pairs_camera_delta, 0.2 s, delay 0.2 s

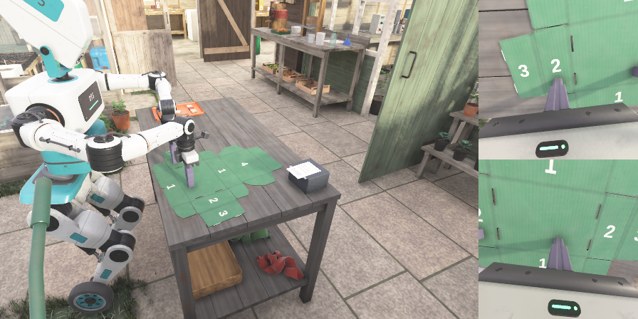R -197 98 1097, 0 84 54, 48 47 -74, 0. L -294 5 1241, -1 85 53, 48 47 -74, 0. Base. Camera 689, 1 -84 -54

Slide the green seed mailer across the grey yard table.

R: position x=-24 y=-26 z=+53 rotation rx=+0.2 ry=+7.2 rz=+5.3 | L: position x=+6 y=-31 z=+61 rotation rx=+0.4 ry=+7.1 rz=+4.7 | base forward=+0 left=+0 turn_left=+0.0
